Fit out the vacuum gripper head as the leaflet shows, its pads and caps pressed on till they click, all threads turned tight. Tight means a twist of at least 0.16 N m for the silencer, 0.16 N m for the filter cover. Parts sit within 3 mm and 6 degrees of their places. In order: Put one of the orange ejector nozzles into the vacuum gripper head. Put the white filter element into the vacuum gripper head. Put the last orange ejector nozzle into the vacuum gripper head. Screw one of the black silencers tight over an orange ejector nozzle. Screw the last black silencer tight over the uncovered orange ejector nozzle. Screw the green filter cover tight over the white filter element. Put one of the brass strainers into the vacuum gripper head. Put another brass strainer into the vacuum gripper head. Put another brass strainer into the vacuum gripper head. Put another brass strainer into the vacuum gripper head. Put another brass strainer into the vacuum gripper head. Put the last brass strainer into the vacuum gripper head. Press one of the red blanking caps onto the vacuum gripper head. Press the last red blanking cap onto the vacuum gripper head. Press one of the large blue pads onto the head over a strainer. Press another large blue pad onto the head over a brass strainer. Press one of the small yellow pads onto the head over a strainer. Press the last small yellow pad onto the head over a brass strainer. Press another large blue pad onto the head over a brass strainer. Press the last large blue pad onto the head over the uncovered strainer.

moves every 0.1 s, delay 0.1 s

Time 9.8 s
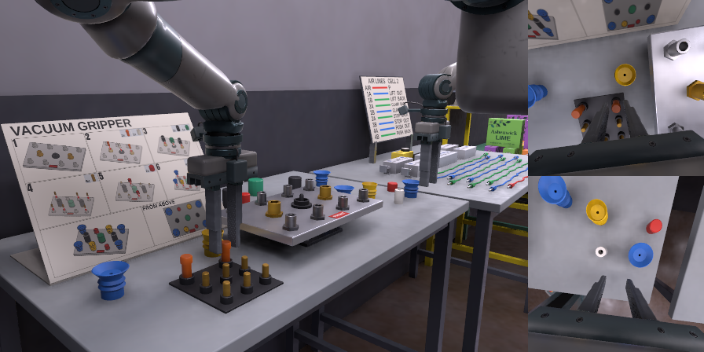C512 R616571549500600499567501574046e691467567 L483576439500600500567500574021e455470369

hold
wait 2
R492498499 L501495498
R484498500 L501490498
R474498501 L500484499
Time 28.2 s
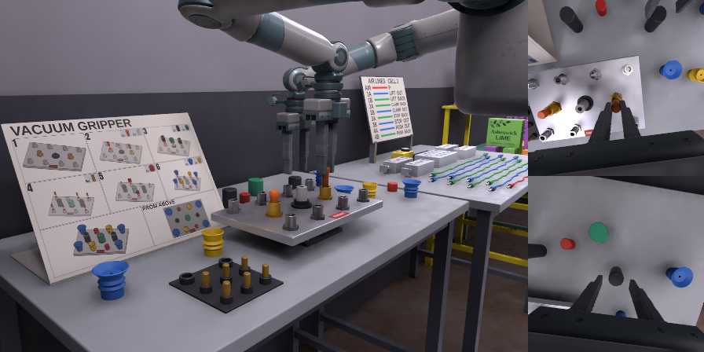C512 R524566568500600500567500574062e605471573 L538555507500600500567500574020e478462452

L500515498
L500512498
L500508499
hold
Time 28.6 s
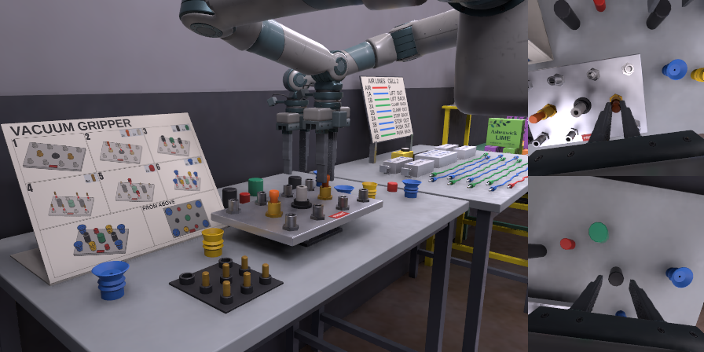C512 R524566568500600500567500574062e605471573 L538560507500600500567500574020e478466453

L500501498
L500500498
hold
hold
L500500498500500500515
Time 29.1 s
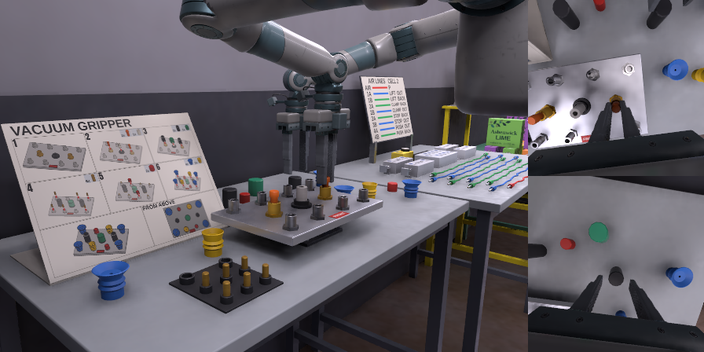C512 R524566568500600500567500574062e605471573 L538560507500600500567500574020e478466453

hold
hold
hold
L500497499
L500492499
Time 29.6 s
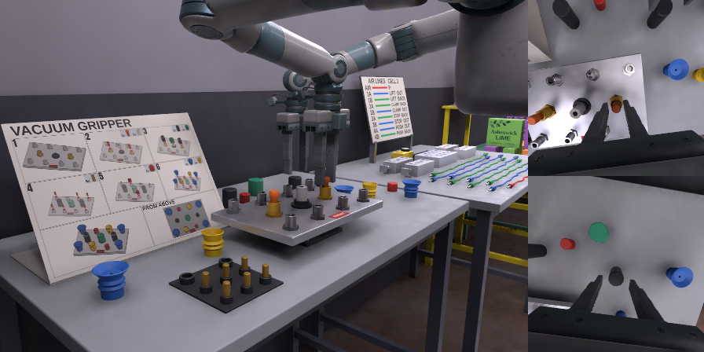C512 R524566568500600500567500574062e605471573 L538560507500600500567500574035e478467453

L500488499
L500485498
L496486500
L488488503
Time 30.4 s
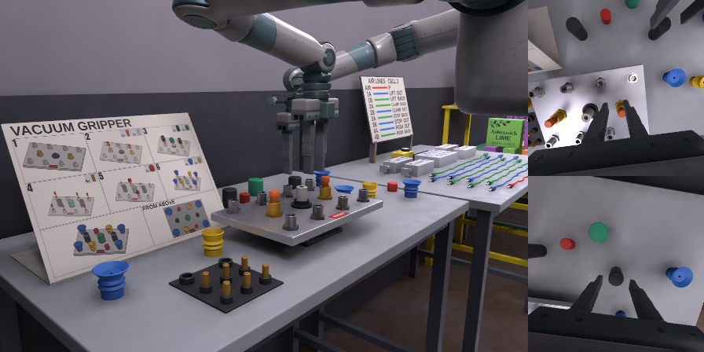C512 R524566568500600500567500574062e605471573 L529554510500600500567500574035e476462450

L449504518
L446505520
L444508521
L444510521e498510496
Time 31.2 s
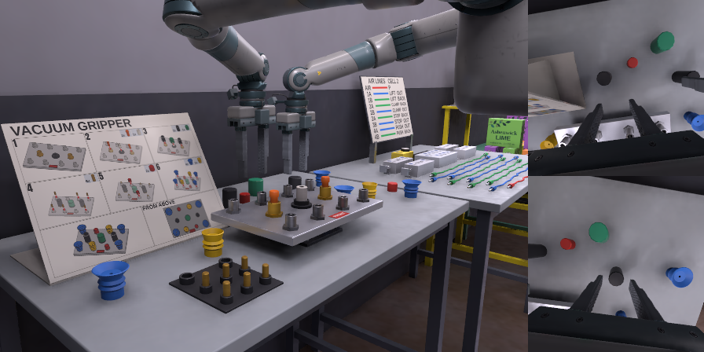C512 R524566568500600500567500574062e605471573 L491560525501600499567500574062e473467445

L465511514
L474511511
L483509507
L491507503
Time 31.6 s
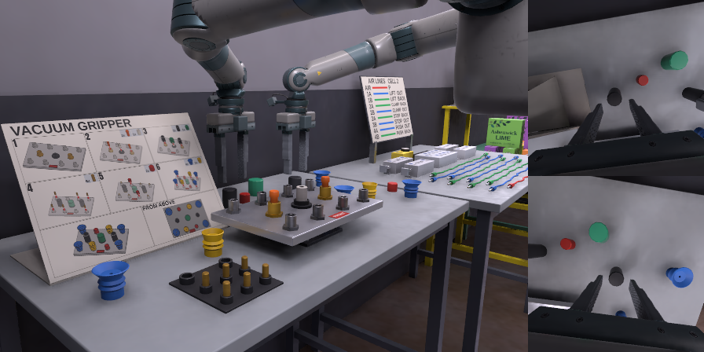C512 R524566568500600500567500574062e605471573 L479564530501600499567500574062e475472448

L497505501
hold
hold
hold
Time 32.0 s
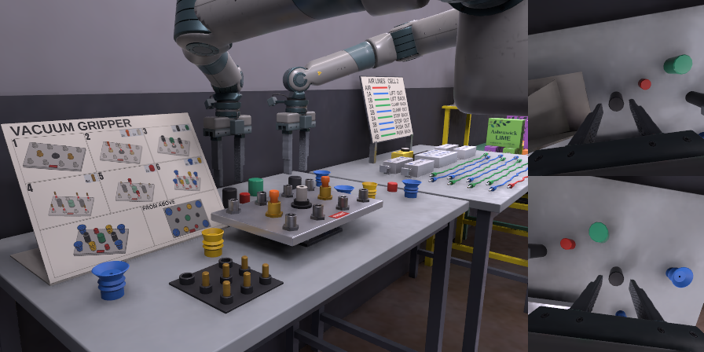C512 R524566568500600500567500574062e605471573 L477566530500600500567500574062e476474449

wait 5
L501505498
L502511498
L502517498e506511505
L501519498e506512504
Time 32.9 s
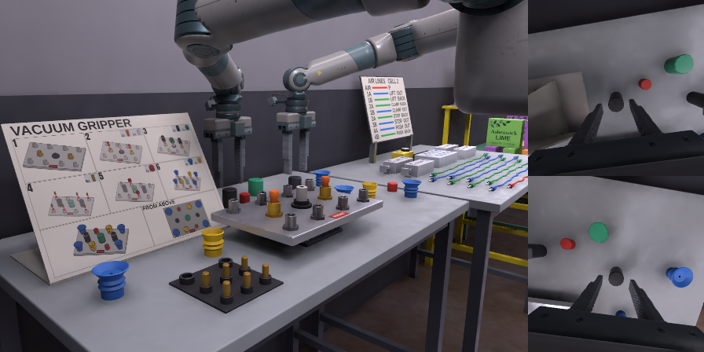C512 R524566568500600500567500574062e605471573 L477568530500600500567500574062e476475449

L501518498e506512504
L500514498
L500508499
L500503499
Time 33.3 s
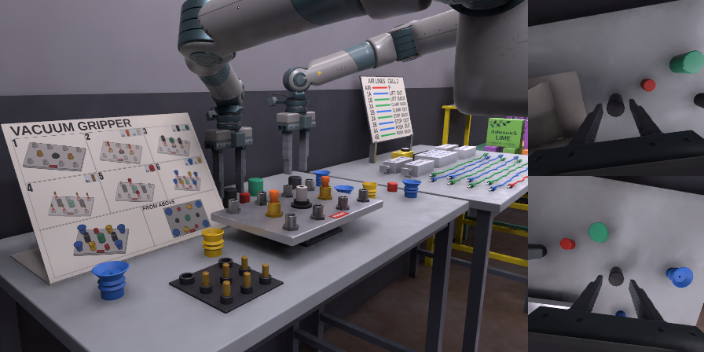C512 R524566568500600500567500574062e605471573 L478574530500600500567500574062e477478450

hold
hold
L500499498501499500466
hold
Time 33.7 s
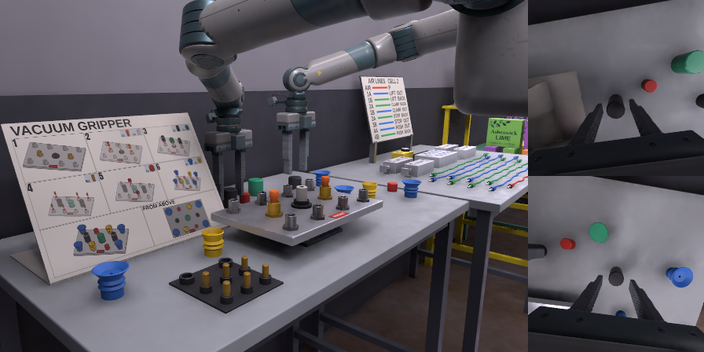C512 R524566568500600500567500574062e605471573 L478576530500600500567500574062e478479450

L500499498500500500500
hold
L501499499
hold
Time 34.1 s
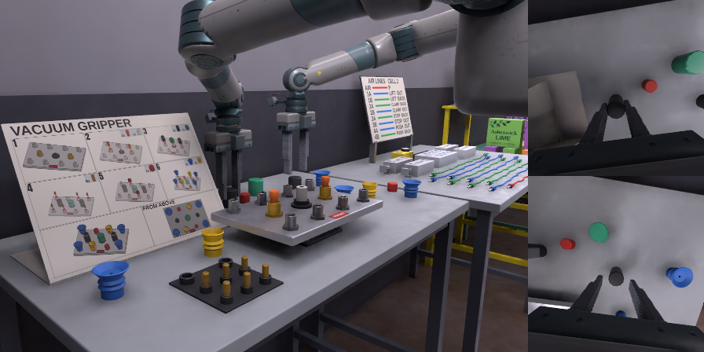C512 R524566568500600500567500574062e605471573 L477576530500600500567500574038e478479450

hold
hold
L500494498
L501489497
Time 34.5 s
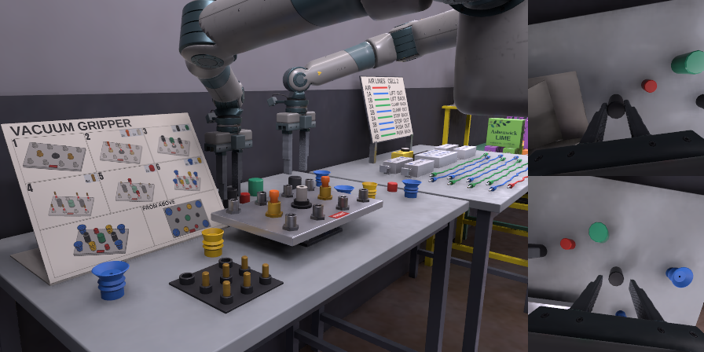C512 R524566568500600500567500574062e605471573 L478576530500600500567500574038e478479450

L506481492500499500500
L512476485500497500500
L516471475500495500500
L519468466500493500500e480475476
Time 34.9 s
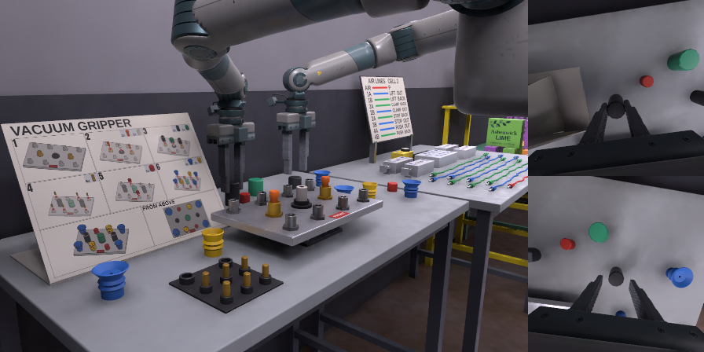C512 R524566568500600500567500574062e605471573 L480570528500600500566500576038e475475447

L521466459500490499500e478474471
L523465453500487499500e478473467
L524466449499483499500e479475466
L524467446499480499500e481475463
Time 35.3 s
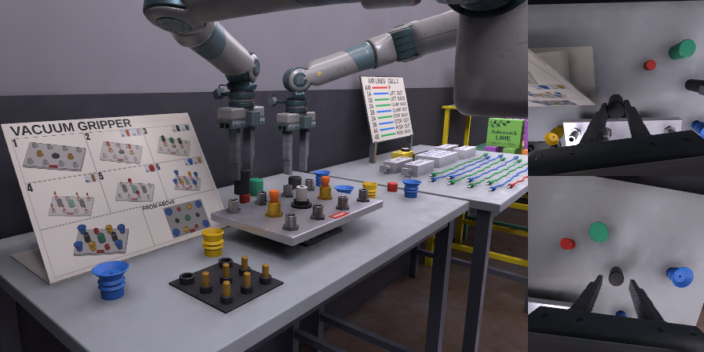C512 R524566568500600500567500574062e605471573 L488558513499600501555500583038e467466436

L525470443499479499500e483480463
L525473442499479499500e485482464
L524476442499481499500e487484464
R500499499 L523479445499483499500e489487467
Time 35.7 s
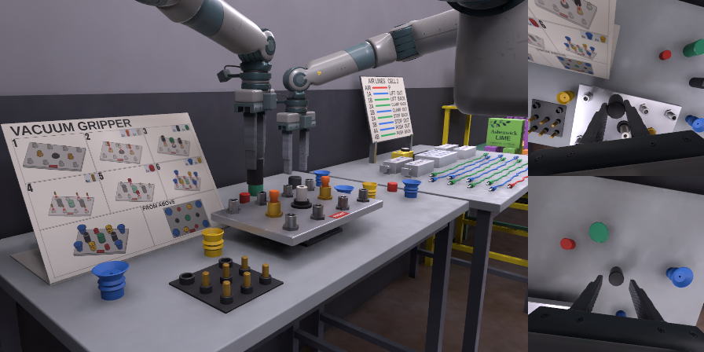C512 R524566568500600500567500574062e605471573 L495549497499600501535499593038e460457422

L522484449499486499500e491490470
L519487455499489499500
L516493463499492499500
L512498472499495499500
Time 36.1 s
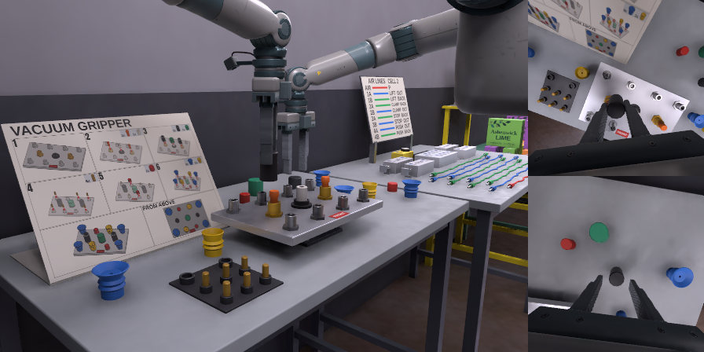C512 R523566568500600500567500574062e604471573 L503542479500600501518499598038e457452411

L507504483
L503509492499499500500
L501509498
L501507500
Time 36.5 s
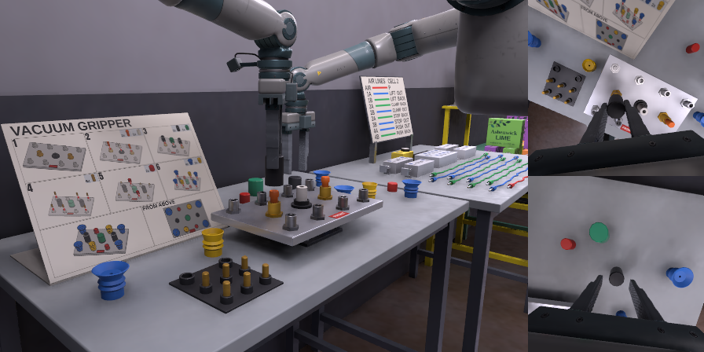C512 R523566568500600500567500574062e604471573 L506544472500600500513500599038e456453407

hold
hold
L501500498
hold
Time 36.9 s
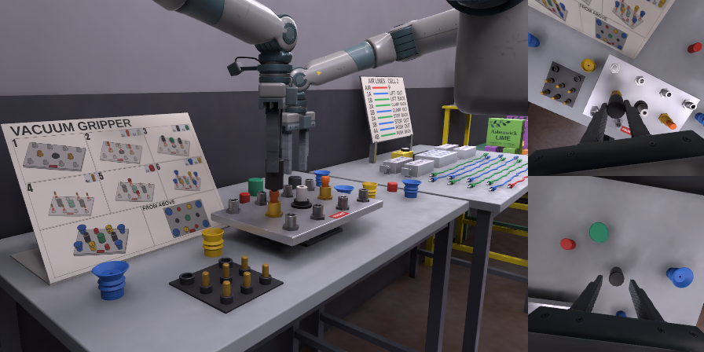C512 R523566568500600500567500574062e604471573 L506545472500600500513500599038e456455407

hold
hold
hold
L501499500
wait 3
L501502500
L501505500
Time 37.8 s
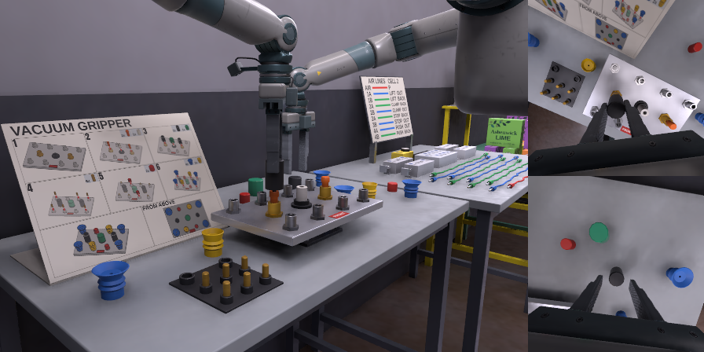C512 R523566568500600500567500574062e604471573 L506545472500600500514500599038e456455407

L501512500
L501517500
L501517499
L501513499
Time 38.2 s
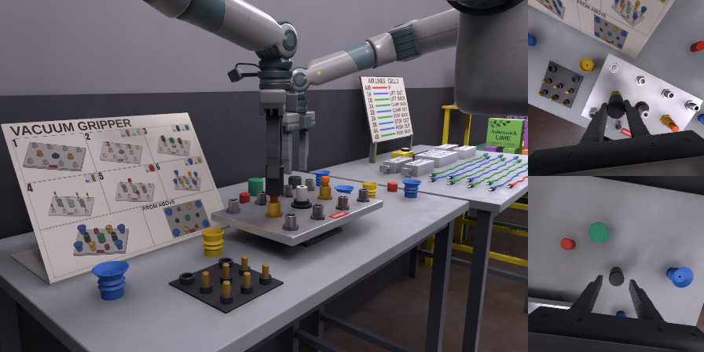C512 R523566568500600500567500574062e604471573 L506549472500600500514500599038e456457408

L501509499
L501507499
Le500501501
hold
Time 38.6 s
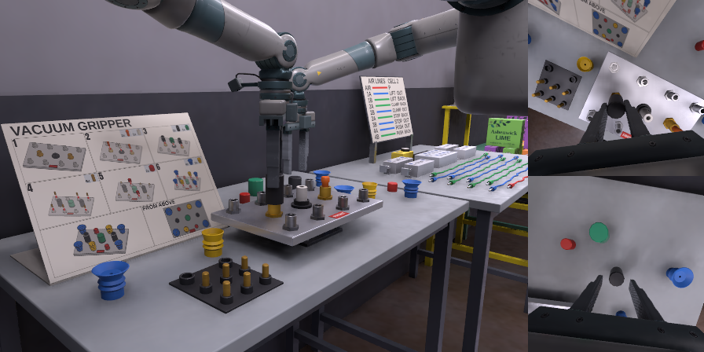C512 R523566568500600500567500574062e604471573 L506554472500600500513500599038e456460409

hold
hold
L501504499
L500509499
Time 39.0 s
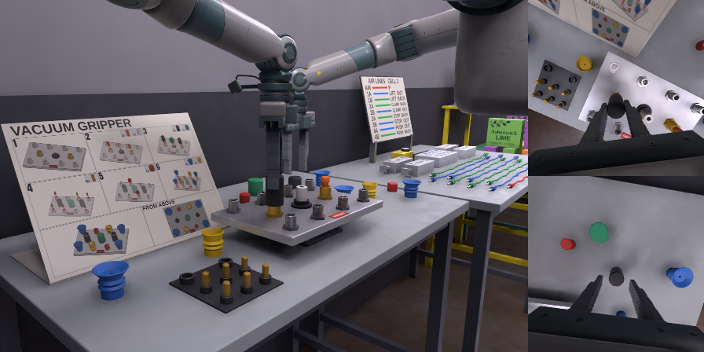C512 R523566568500600500567500574062e604471573 L506554472500600500513500599038e456460409

L500511499
L501508499500503500500
L501504499500522500500
L501502499500544500500e500495504
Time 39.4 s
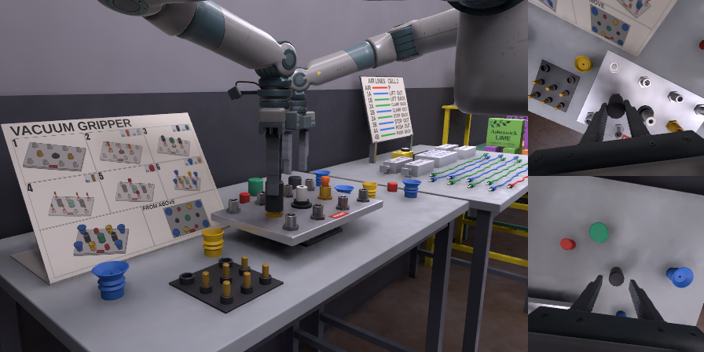C512 R523566568500600500567500574062e604471573 L506557472500600500514500599038e456462409

L501502499500559500500
L501502499500564500500e502491506
L501502499500565500500
L501502499500565500500e502491506
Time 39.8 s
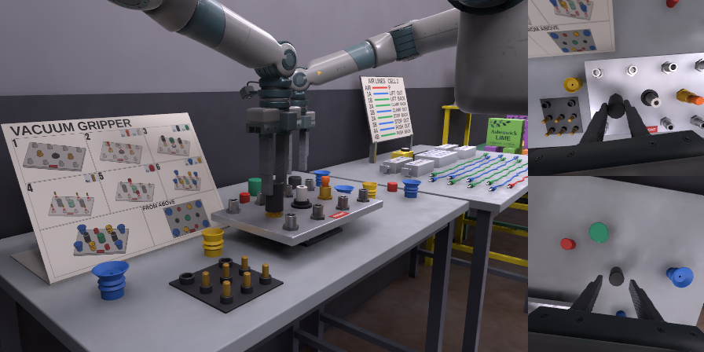C512 R523566568500600500567500574062e604471573 L506557472500600500569500573038e457460410

L501502499500566500500
L500502499500566500500e501491504
L500502499500566500500
L500502499500566500500e502492505
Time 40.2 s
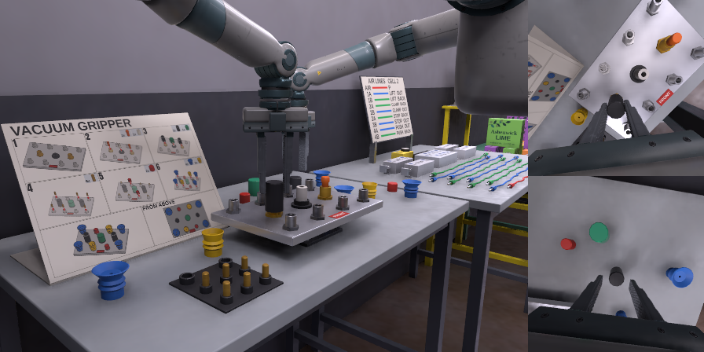C512 R523566568500600500567500574062e604471573 L506557472500600500600500501038e457456412

L500502499500566500500
L500502499500566500500e502491505
L500502499500565500500
L500502499500565500500e502491505
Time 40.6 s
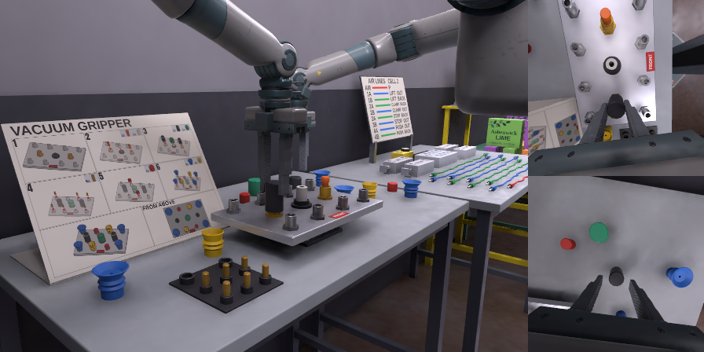C512 R524566568500600500567500574062e604471573 L506557472500600500570500429038e458453413

L500502499500566500500
L500502499500566500500
L499502499500566500500e504492507
L499502499500566500500
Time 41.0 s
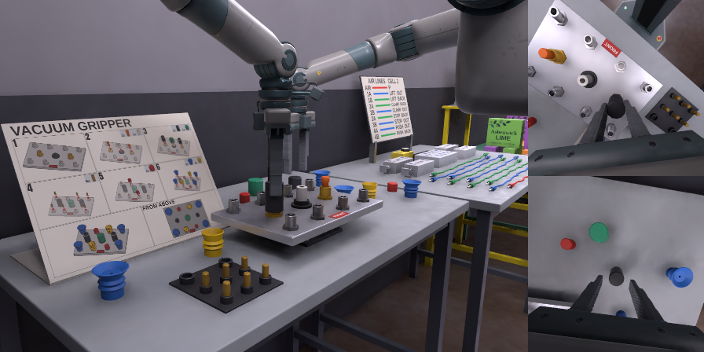C512 R524566568500600500567500574062e604471573 L506558472500600500498500400038e459449415

L499502499500566500500
L499502500500565500500
L499502500500565500500e503493506
L500502500500566500500
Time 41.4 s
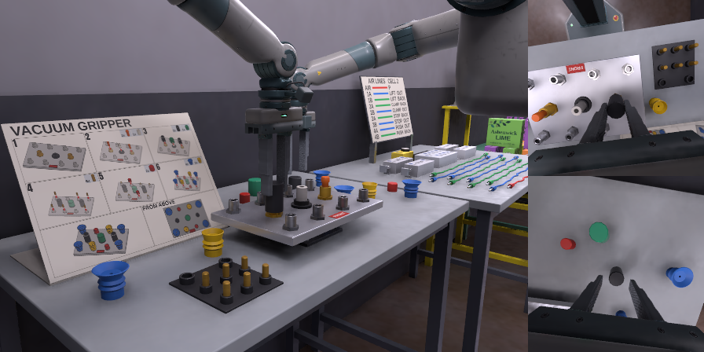C512 R524566568500600500567500574062e604471573 L506558472500600500426500432038e460446416

L500502500500566500500
L500502500500562500500e504493507
L500502500500543500500
L500502500500522500500
